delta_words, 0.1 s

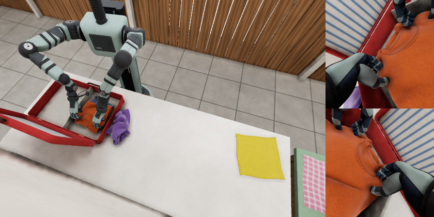R -567 1040 530, 1 100 -3, -9 -3 -100, 30, tips 11 17 104, 17 60 104, 4 59 105, -10 61 102. L -419 1039 468, -1 100 -1, 54 1 84, 30, tips 11 -18 104, 17 -60 105, 3 -61 105, -11 -61 102. Base. Camera 1082, 0 87 48, 100 0 0

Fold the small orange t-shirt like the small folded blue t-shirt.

R left 1 down 15 away 3 tipaway 2 close 10t502512498i500496499m500498499r500495500 L right 2 down 13 away 2 tipaway 1 close 19t503483497i500509499m501505500r500504500 B500500500
